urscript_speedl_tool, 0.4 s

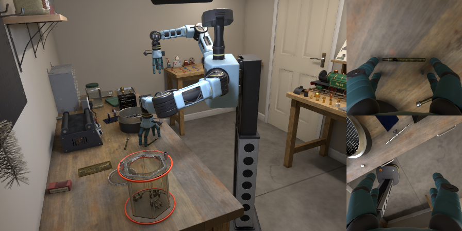R -123 343 1680, 1 100 0, 10 0 100, 112, tips 19 -66 131, 19 66 131, -19 66 131, -19 -66 131. L -167 627 1209, 0 100 0, -54 0 -84, 104, tips 19 60 131, 19 -60 131, -19 -60 131, -19 60 131. Base. Camera 642, -2 38 93, 100 6 0

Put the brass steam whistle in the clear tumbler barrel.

speedl(in_tool([0.000, 0.000, 0.000, 0.00, 0.00, 0.00]), a=5) # right
rq_move(0) # right
set_thumb([0.000, 0.000, 0.000]) # right
set_index([0.000, 0.000, 0.000]) # right
set_middle([0.000, 0.000, 0.000]) # right
set_ring([0.000, 0.000, 0.000]) # right
speedl(in_tool([0.001, 0.000, 0.003, 0.00, 0.00, 0.00]), a=5) # left
rq_move(38) # left
set_thumb([0.000, -0.013, -0.001]) # left
set_index([0.000, 0.018, 0.000]) # left
set_middle([0.000, 0.016, -0.002]) # left
set_ring([0.000, -0.015, -0.001]) # left
set_base([0.000, 0.000, 0.000])
